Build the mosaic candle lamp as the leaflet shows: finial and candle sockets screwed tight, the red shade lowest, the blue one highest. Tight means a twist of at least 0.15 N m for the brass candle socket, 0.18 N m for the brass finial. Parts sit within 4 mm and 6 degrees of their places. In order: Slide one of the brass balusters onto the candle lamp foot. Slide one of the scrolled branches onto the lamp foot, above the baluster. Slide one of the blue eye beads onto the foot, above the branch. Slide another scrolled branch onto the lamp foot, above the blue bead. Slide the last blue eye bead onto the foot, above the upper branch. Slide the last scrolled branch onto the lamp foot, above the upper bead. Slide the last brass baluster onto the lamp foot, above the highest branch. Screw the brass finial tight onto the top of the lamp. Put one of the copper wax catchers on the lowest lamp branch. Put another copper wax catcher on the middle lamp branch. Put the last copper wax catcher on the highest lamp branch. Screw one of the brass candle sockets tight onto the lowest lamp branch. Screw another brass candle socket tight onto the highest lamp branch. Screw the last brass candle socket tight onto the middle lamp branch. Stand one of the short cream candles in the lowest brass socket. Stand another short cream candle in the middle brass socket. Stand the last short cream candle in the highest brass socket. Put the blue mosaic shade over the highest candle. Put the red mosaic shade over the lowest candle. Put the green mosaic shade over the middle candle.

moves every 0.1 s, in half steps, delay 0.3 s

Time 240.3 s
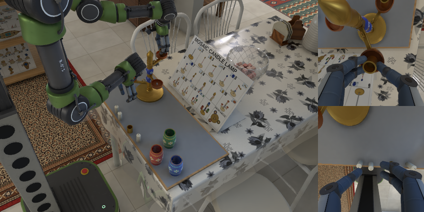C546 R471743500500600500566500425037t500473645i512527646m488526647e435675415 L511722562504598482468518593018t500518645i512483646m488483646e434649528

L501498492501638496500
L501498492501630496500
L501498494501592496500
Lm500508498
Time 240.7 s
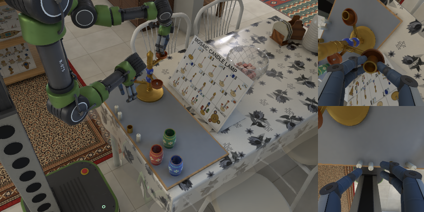C546 R471743500500600500566500425037t500473645i512527646m488526647e435675415 L512722562489598484549519585018t500519645i512484646m488484646e428655526

L501498496499516496500
hold
L498498498498500498500
Lt500489497i500507498m500506498
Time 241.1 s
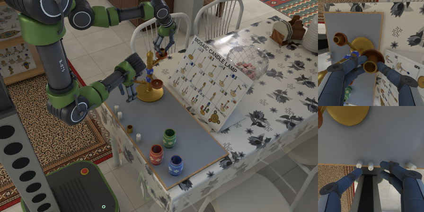C546 R471743500500600500566500425037t500473645i512527646m488526647e435675415 L512722561484598491584518551018t500519645i512484646m488484646e425657526

Lt500496499i500502499m500502499
L499498496500494498500t500501500i500499500m500499500
L498498498500466498500t500502500i500498500m500498500
L496496498500432500500t500503500i500497500m500497500
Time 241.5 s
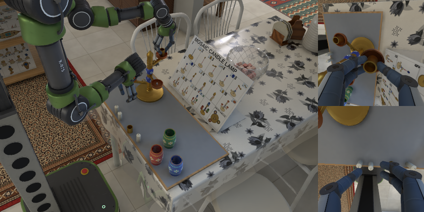C546 R471743500500600500566500425037t500473645i512527646m488526647e435675415 L512722561484598491585518550018t500519645i512484646m488484646e425657527

L496494499500398500500t500504500i500495500m500495500
L496492501500376500500t500504500i500494500m500493500
L496494501502366500500t500504500
L498494502502362500500
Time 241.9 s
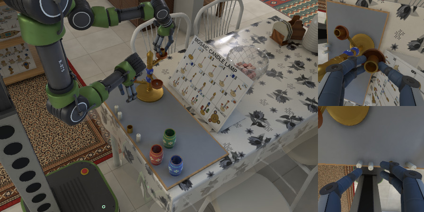C546 R471743500500600500566500425037t500473645i512527646m488526647e435675415 L512722561487598487569518570025t500523645i512481646m488482646e425657526

L498496500502362500500t500499500
L496498499502360500500
L496498499502360502500t500498500i500499500
L494496499502360502500
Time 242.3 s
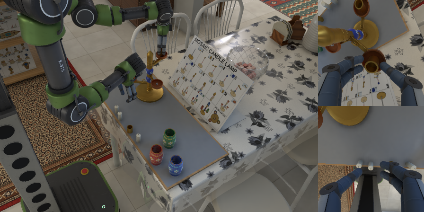C546 R471743500500600500566500425037t500473645i512527646m488526647e435675415 L511722561501598481497519598035t500528645i512476646m488476646e429654526

L494496497500362502500
L495498495500362502500
L497496496500362502500
L497496496500362502500
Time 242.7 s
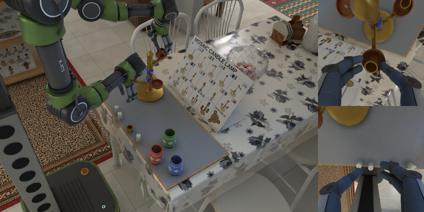C546 R471743500500600500566500425037t500473645i512527646m488526647e435675415 L511722561514598489423518562033t500526645i512475646m488476646e436648528

L496498498500362500500
L496498498500360500500
L499498496500360500500
L499498496498360500500
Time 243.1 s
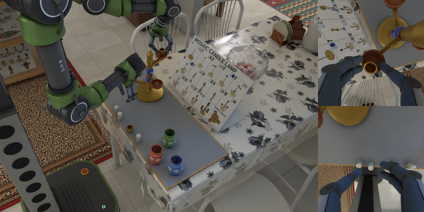C546 R471743500500600500566500425037t500473645i512527646m488526647e435675415 L512721561517598503403518483033t500526645i512475646m488476646e440642532

L498498498498362500500
L500498498498362500500
L500498498498362500500
L500500498498360500500
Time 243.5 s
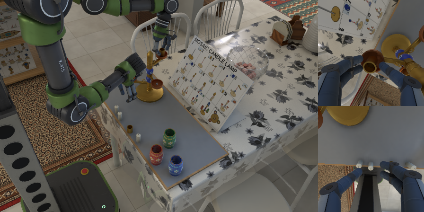C546 R471743500500600500566500425037t500473645i512527646m488526647e435675415 L512722561509598516449518416033t500526645i512475646m488476646e438643534

L500502500500360500500
L500502500500368500500
L500500498500408498500
hold
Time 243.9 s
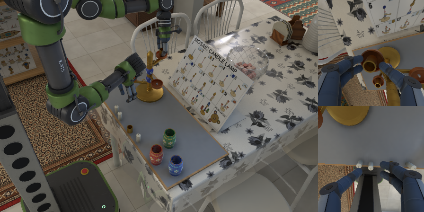C546 R471743500500600500566500425037t500473645i512527646m488526647e435675415 L512722561494598516530518406033t500526645i512475646m488476646e432649533

L498500498
hold
hold
L498498500500500500500
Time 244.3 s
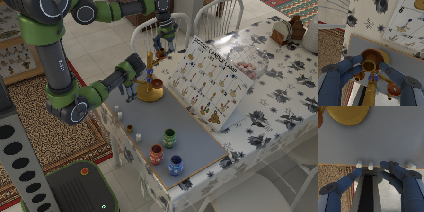C546 R471743500500600500566500425037t500473645i512527646m488526647e435675415 L512722560487599511572517433033t500526645i512475646m488476646e428653531

hold
Lt500495500i500504500m500505500
hold
Li500504500
Lt500495500i500504500m500505500
Lt500495500i500504500m500505500
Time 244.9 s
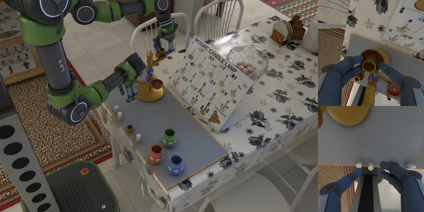C546 R471743500500600500566500425037t500473645i512527646m488526647e435675415 L512722561487599511573517433030t500524645i512477646m488477646e428653531

Li500499500
Lt500498499i500502499m500502499
Lt500494497i500506498m500505498
L496498498500518500500t500490496i500510497m500508497
L496498498500550500500t500492497i500507498m500506498
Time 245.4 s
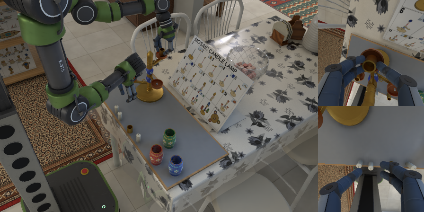C546 R471743500500600500566500425037t500473645i512527646m488526647e435675415 L512722561487599511572517433021t500519646i512479647m488482647e428653531

L494498497500586500500i500507498m500506498
L494498497500614500500t500492497m500506498
L494498497500630500500t500491497i500508498m500507498
L494496499500636500500t500489496i500509497m500508497
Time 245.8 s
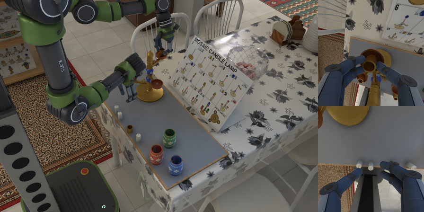C546 R471743500500600500566500425037t500473645i512527646m488526647e435675415 L512722560489598514559517422019t500518645i512480646m488483646e428653531

L496496499498638500500i500510497m500509497
L496496499498640500500i500509497
L496496499498640500500
L498496500500640502500
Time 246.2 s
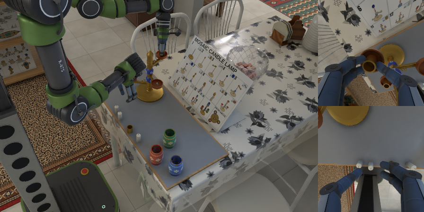C546 R471743500500600500566500425037t500473645i512527646m488526647e435675415 L511722561502598518487518402019t500518645i512481646m488483646e434648533

L498496500502640502500
L500496500502640500500
L500496500500640500500
L500496500502640500500
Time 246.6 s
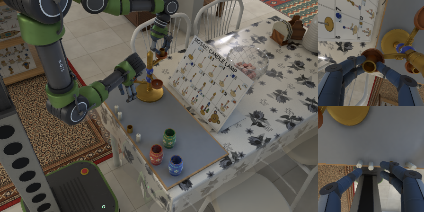C546 R471743500500600500566500425037t500473645i512527646m488526647e435675416 L511722561515598509418518445018t500518645i512481646m488483646e439643534

L500496498502640500500
L502496498502640500500
L502496496502640500500
L502496496502642498500
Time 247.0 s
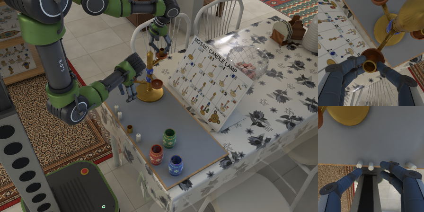C546 R471743500500600500566500425037t500473645i512527646m488526647e435675415 L511722562517598494405518526018t500518645i512482646m488484646e439643531

L503496494502642498500
L501496494502642498500
L501496494500640498500
L501496494501640496500i500507498m500506498
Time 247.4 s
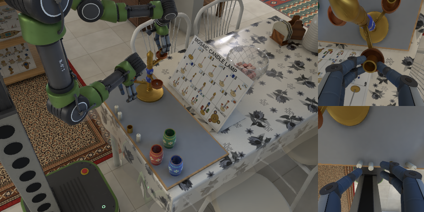C546 R471743500500600500566500425037t500473645i512527646m488526647e435675415 L512722562507598483457518588018t500519645i512482646m488484646e435649528

L501496494501640496500
L499496492501640496500
L501496494501614496500
L499496496501568496500
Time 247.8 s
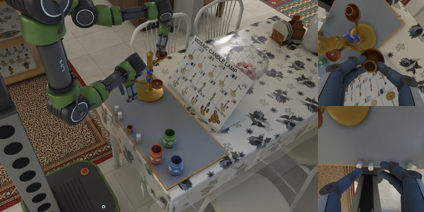C546 R471743500500600500566500425037t500473645i512527646m488526647e435675415 L512722562492598483539519590019t500519645i512482646m488485646e429654526

Lt500486495
L498496498
L498496498498502500500
hold
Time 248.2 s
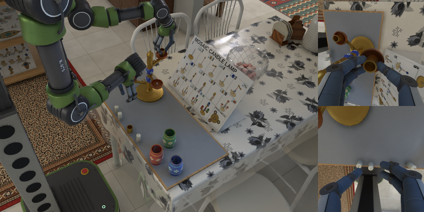C546 R471743500500600500566500425037t500473645i512527646m488526647e435675415 L512722561485598491584517552019t500519645i512482646m488485646e425657526

hold
hold
Lt500493498i500504499m500503499
L496496498500494500500t500501500i500501500m500501500
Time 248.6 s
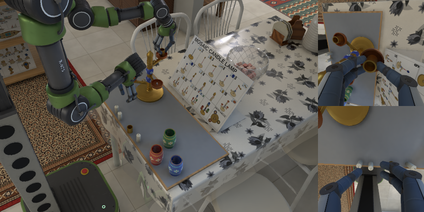C546 R471743500500600500566500425037t500473645i512527646m488526647e435675415 L512722561485598491585518550018t500519645i512482646m488484646e425657526

L496494498500466500500t500502500i500499500m500499500
L496494499500432500500t500503500i500497500m500497500
L496494499500398500500t500502500i500495500m500496500
L494494501500376500500t500503500i500495500m500493500
L494496501502366500500t500504500i500496500m500494500
L494498501502362500500t500504500
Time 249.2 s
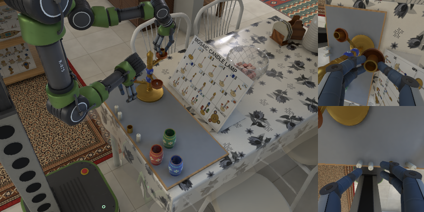C546 R471743500500600500566500425037t500473645i512527646m488526647e435675415 L512722561486598488574518564023t500522645i512481646m488483646e425657526

L496498499502362500500t500501500
L496498498502360502500
L496496498502360502500m500499500
L496496498500362502500
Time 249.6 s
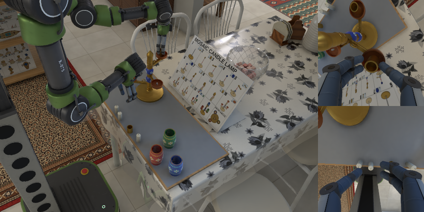C546 R471743500500600500566500425037t500473645i512527646m488526647e435675415 L511721561499598482507518598033t500526646i512476646m488477646e429654526

L494498497500362500500
L494498497500362502500
L494496497500360502500
L497496496500360502500
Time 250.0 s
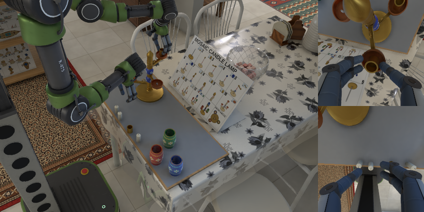C546 R471743500500600500566500425037t500473645i512527646m488526647e435675415 L511721561513598487431518570033t500526646i512476646m488476646e436648528

L497498496500362502500
L499496496500362502500
L499498496498362500500
L498496498498360500500
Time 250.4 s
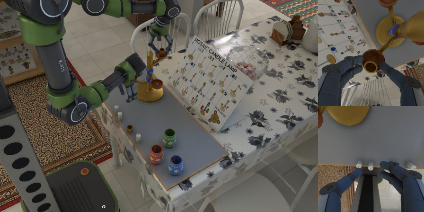C546 R471743500500600500566500425037t500473645i512527646m488526647e435675415 L511721561518598501402518493034t500526646i512476646m488475646e440643532

L498498498498360500500
L500498498500360500500
L500500498500362500500
L500500498500362500500
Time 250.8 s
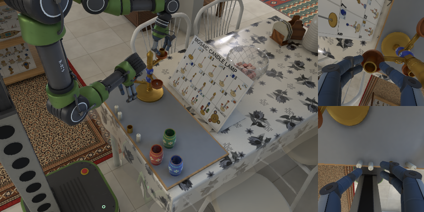C546 R471743500500600500566500425037t500473645i512527646m488526647e435675415 L512721560511598514440518422034t500526646i512476646m488475646e438643534

L500502500500360498500
L500502500500368498500
L500502498498408498500
L498500498
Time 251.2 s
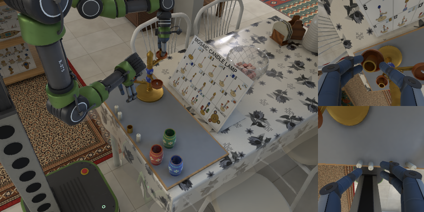C546 R471743500500600500566500425037t500473645i512527646m488526647e435675415 L512721561496598517520518404034t500526646i512476646m488475646e433649533

hold
hold
hold
hold
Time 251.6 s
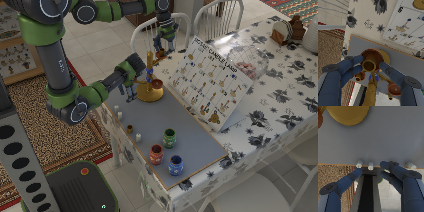C546 R471743500500600500566500425037t500473645i512527646m488526647e435675415 L512722560487599511572517432034t500526646i512476646m488475646e428653531

hold
Lt500495500i500505500m500505500
hold
Lt500495500
Lt500495500i500505500m500505500
Lt500495500i500501500m500505500
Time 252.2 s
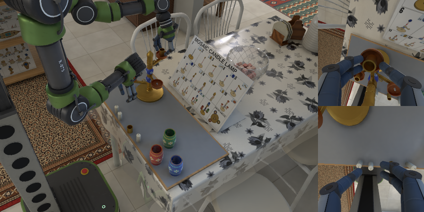C546 R471743500500600500566500425037t500473645i512527646m488526647e435675415 L512722561487599511572517433032t500525646i512476646m488476646e428653531

Lt500495500i500499500m500505500
Lt500499500i500501500m500501500
L498498498500504500500t500495498i500506499m500504499
L496498498500532500500t500491496i500510497m500507497
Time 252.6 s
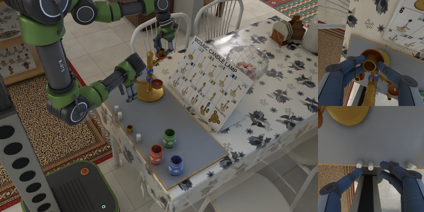C546 R471743500500600500566500425037t500473645i512527646m488526647e435675415 L512722561487599511572517433021t500519646i512480647m488482647e428653531

L496498498500566500500
L494498497500600500500t500490496i500510497m500508497
L494498497500622500500
L494496497500634500500t500489496i500510497m500508497
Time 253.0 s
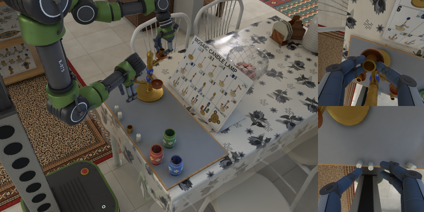C546 R471743500500600500566500425037t500473645i512527646m488526647e435675415 L512722560488599513565517426019t500518645i512481647m488483647e428653531

L494496499500640500500t500488496i500511497m500509497
L496496499498640500500t500487495i500511496m500510496
L496496499498640500500m500510497
L498496500500640500500
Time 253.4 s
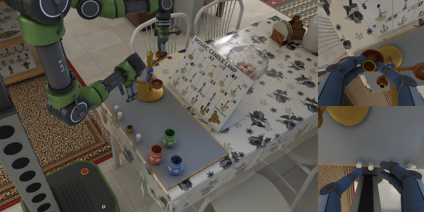C546 R471743500500600500566500425037t500473645i512527646m488526647e435675415 L511722561500598518498518402018t500518645i512481647m488483646e433649533

L498496500500640500500
L498496500502640502500
L500496500502640502500
L500496500502640500500
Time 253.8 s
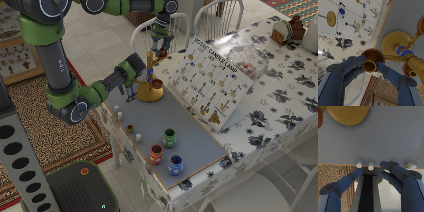C546 R471743500500600500566500425037t500473645i512527646m488526647e435675415 L511722561514598511424518437018t500518645i512482646m488483646e438643534

L500496498502640500500
L500496498502640500500
L502496498502640500500
L502496496502640498500
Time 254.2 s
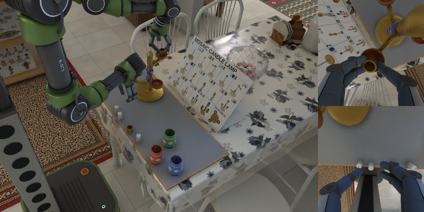C546 R471743500500600500566500425037t500473645i512527646m488526647e435675415 L511722562518598496403518515018t500518645i512482646m488484646e440642532

L502496496502642498500
L503496494502642498500
L503496494500640498500
L501496494500640498500
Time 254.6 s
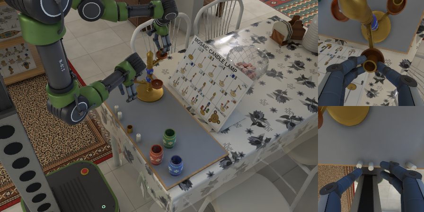C546 R471743500500600500566500425037t500473645i512527646m488526647e435675415 L511722562509598484448518583018t500518645i512482646m488484646e436648528

L501496494501640496500
L501496494501640496500
L501496494501632496500
L501496494501592496500
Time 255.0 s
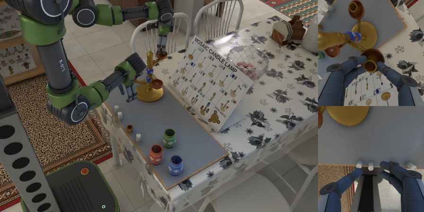C546 R471743500500600500566500425037t500473645i512527646m488526647e435675415 L512722562493598482529519594018t500519645i512483646m488484646e430654526

L499496496501548496500
hold
hold
hold
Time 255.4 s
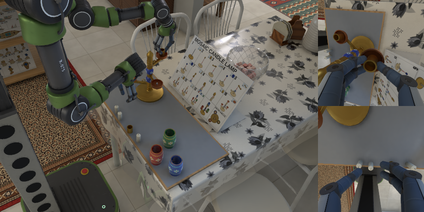C546 R471743500500600500566500425037t500473645i512527646m488526647e435675415 L512722561485598491583518553018t500519645i512483646m488484646e425657526

Lt500489497i500507498m500506498
L498496498498494500500t500496499i500502499m500502499
L496494498498466500500t500501500i500499500m500499500
L496494499500432500500t500502500i500498500m500498500
L494492499500398500500t500503500i500497500m500497500
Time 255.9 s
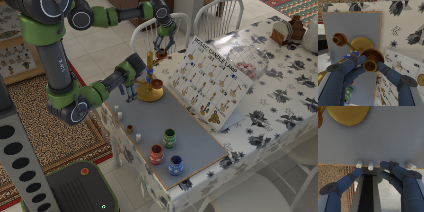C546 R471743500500600500566500425037t500473645i512527646m488526647e435675415 L512722561485598491585517550019t500519645i512483646m488484646e425657526

L494494501500376500500t500503500i500495500m500495500
L494496501502364500500t500504499i500495500m500493500
L496498501502362502500t500504499i500496500
L498496500502362502500
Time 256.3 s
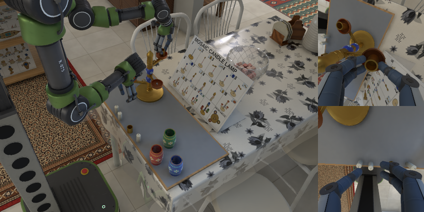C546 R471743500500600500566500425037t500473645i512527646m488526647e435675415 L512721561490598485556518581025t500523646i512480646m488482646e426656526

L496496499502362502500t500501500
L496498498502360500500t500499500i500499500
L494498497502360500500
L494498497500360500500
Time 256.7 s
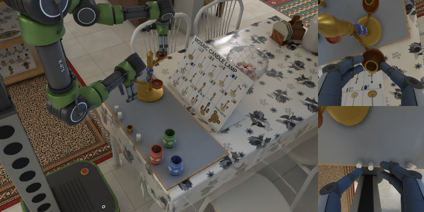C546 R471743500500600500566500425037t500473645i512527646m488526647e435675415 L511721561504598482476518595034t500527645i512476646m488476646e431652526

L494496497500362502500
L496496498500362502500
L497496496500362502500
L497498496498360502500
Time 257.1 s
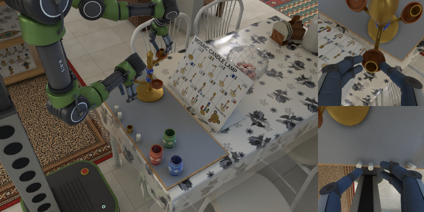C546 R471743500500600500566500425037t500473645i512527646m488526647e435675415 L511721561517598492412518544034t500526645i512475647m488476646e437647529

L497496496498360500500
L497498496498362500500
L498498498500362500500
L500498498500362500500
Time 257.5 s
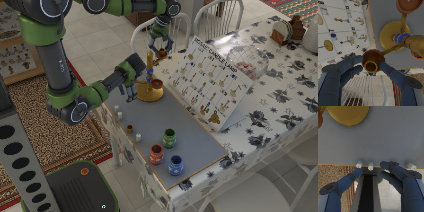C546 R471743500500600500566500425037t500473645i512527646m488526647e435675415 L512721561516598507409518463034t500526645i512475647m488476646e440642532

L500498498498360500500
L500500498498360500500
L500500498498360500500
L500502500500360500500
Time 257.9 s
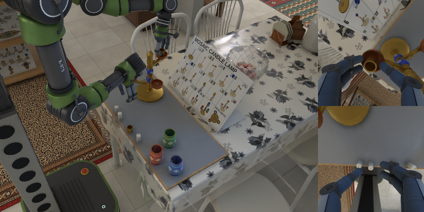C546 R471743500500600500566500425037t500473645i512527646m488526647e435675415 L512721561506598517468518407034t500526645i512475647m488476646e437645534

L500502500500370498500
L500500498500410498500
L498500498500454498500
hold
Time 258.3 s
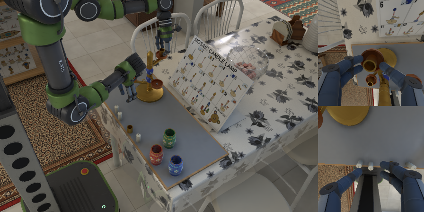C546 R471743500500600500566500425037t500473645i512527646m488526647e435675415 L512722561490598515550518415034t500526645i512475647m488476646e431650533

hold
hold
hold
hold
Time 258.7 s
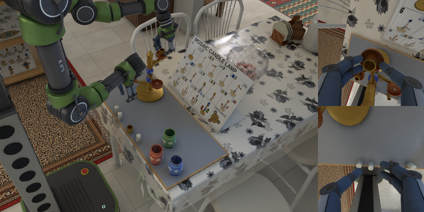C546 R471743500500600500566500425037t500473645i512527646m488526647e435675415 L512722560487598511573517434034t500526645i512475647m488476646e428653531

Lt500496500i500505500m500505500
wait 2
Lt500496500i500505500m500505500
Lt500496500i500505500m500505500
Li500500499m500505500
Lt500496501i500499500m500499500
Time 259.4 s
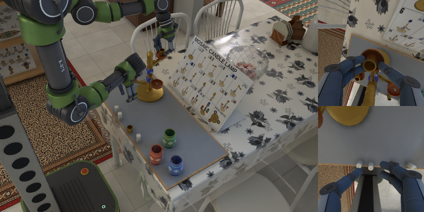C546 R471743500500600500566500425037t500473645i512527646m488526647e435675415 L512722561487598512573517433026t500523645i512479647m488480646e428654531

L498498498500506500500t500496499i500505499m500504499
L498498498500532500500t500488495i500513496m500510496
L496498498500564500500t500485493i500516495m500514495
L496498498500598500500t500486494
